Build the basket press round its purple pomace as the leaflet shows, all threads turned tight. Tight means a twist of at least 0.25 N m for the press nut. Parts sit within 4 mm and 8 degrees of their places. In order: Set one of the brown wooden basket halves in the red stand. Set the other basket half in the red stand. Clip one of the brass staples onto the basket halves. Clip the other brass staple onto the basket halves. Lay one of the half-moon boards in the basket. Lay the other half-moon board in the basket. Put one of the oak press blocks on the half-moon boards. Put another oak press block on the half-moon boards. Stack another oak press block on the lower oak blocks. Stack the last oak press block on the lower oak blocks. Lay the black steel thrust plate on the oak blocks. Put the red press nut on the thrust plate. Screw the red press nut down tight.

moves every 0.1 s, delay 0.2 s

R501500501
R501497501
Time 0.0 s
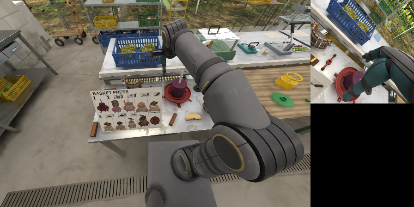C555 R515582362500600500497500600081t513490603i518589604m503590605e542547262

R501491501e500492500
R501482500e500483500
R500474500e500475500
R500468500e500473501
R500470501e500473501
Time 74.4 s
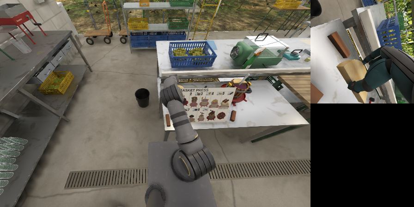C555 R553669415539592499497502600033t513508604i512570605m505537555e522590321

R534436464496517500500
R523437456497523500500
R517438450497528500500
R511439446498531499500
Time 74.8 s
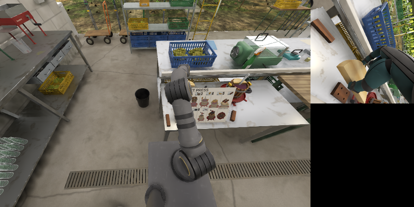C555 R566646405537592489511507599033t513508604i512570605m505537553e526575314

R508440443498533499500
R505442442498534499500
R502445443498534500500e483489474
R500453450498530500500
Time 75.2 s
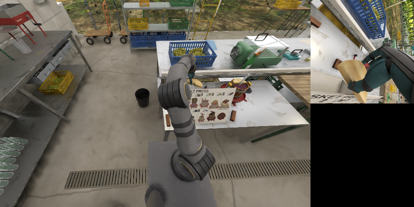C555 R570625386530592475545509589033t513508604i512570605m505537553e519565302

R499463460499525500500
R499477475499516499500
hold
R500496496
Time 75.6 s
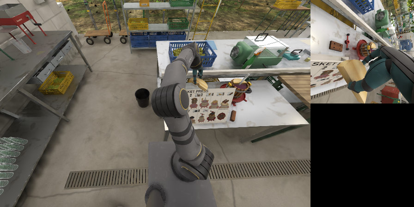C555 R570610370519592465572511568033t513508604i512570605m505537553e515561293

Rt500519497i503481497m500501499
hold
B500499500
B500494500
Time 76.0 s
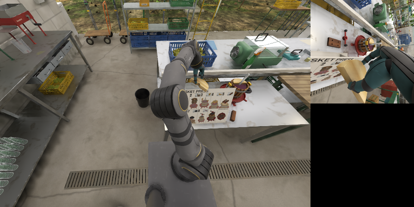C555 R570609368519591464575511565033t513508604i513570605m505537553e514561292

B501483500
B501470500
B502458500
B502449500
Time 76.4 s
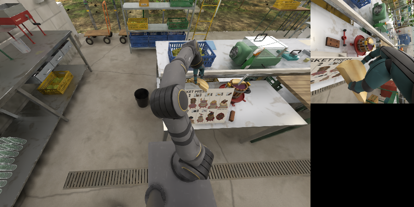C555 R570608368519591464575510565033t512508604i514570605m505538552e513561292

B502441499
B502436499
B503432499
B503432500
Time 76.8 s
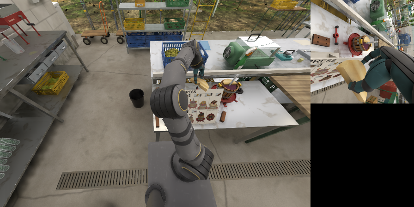C555 R570609368519591464575510565033t512508604i514570605m505538552e511561292

B503434500
B502438500
Rt502520498i500481498 B502445499
B502454499
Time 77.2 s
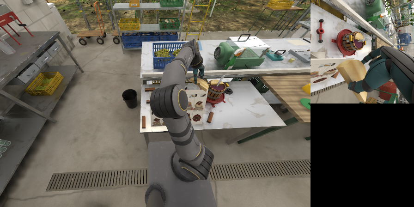C555 R570609369519591464575511565033t512508604i514570605m505538552e511561293

B502465500
B501477500
B501489500
B503494500
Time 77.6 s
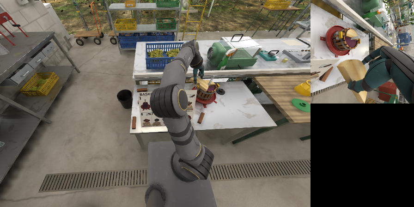C555 R569609369519591464575511565033t513509605i512571605m505538552e512561294

B507489500
B513479500
B520469500
B525460500
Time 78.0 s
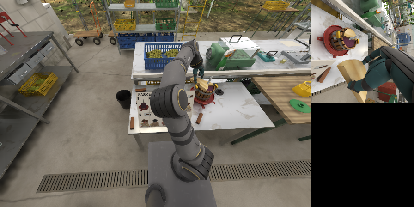C555 R570608369519591464575510565033t513509605i512571605m505538552e514561294

B529453500
B533448500
B536444500
B537441500
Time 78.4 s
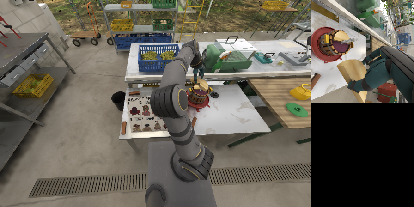C555 R570608369519591464575510565033t513509605i512571605m505538552e512561293

B537439500
Rt500519497 B537440500
B535443499
R500500500 B533447499
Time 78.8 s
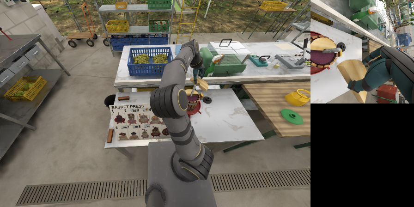C555 R570608369519591464575510565033t513509605i512571605m505538552e511561292

B530452500
B526459500
B520467500
B514476500
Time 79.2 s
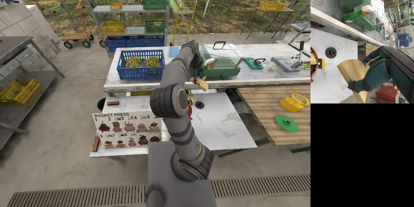C555 R569609369519591464575511565033t513509604i512571605m505538552e511561292

B509485500
hold
hold
hold
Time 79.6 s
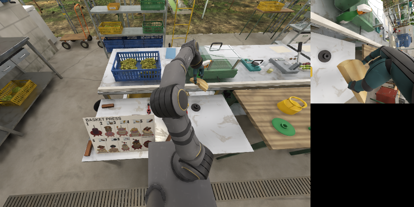C555 R569609369519591464575511565033t513509604i512571605m505538552e513561294

hold
hold
Rt499518497i503480497
hold
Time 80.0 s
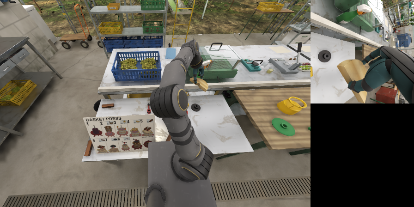C555 R570609369519591464575510565033t513509604i512571605m505538552e514561294

hold
hold
R504498487500503500500t502520498
R508497472500507500500
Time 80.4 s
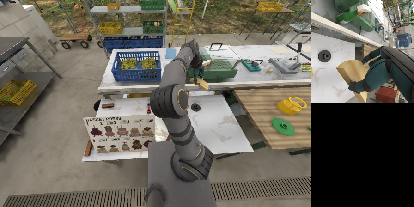C555 R570609369519591464575510565033t511508604i514570605m505538552e514561294

R512498452500513500500
R515500438500517499500
R518502429500520499500e486495463
R519504424500521499500e481501466
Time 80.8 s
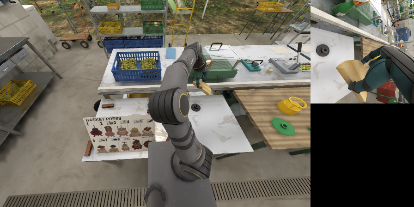C555 R572608358515591463581510558033t512508604i514570605m505538552e513559289

R520507424499524500500
R521511426499527500500
R521519437498531500500
R521526451498533500500t503520497i500481497
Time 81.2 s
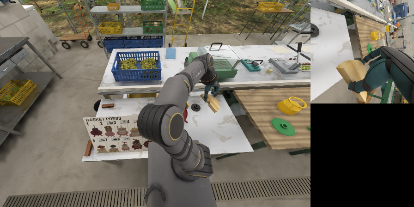C555 R578610332506591460593510535033t512508604i514570605m505538552e508558277

R519536473498536500500
R516542492498537501500
R509545509499539501500
R502544520499539501500
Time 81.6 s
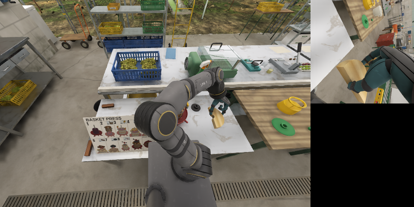C555 R584620317489591460599510496033t513508604i512570605m505538552e505561281

R491541528499539501500
R482537531499539501500
R472532534499539500500
R465527536499539500500
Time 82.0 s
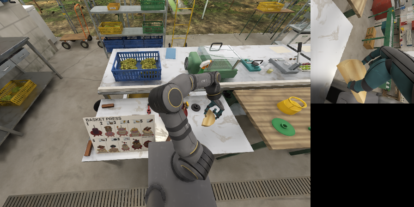C555 R583635323471590468586511451033t514508604i512570605m505538552e512567301

R458523538499539500500
R454520539499539500500t499520498i502481498
R452519539499538500500e509518516
R452518538499537501500e514507511
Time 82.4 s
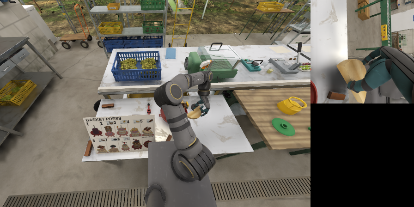C555 R570645336459590483554509417033t514508604i512570605m505538552e516577313

R458514533499532501500e517497506
R466510527499526501500e518493503
R479505517500516500500e512493500
Re506496499
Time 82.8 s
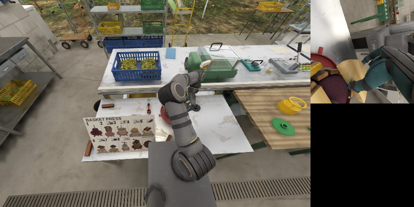C555 R554651349455590499515507401033t513509605i513571605m505538552e521582318

hold
hold
hold
hold
hold
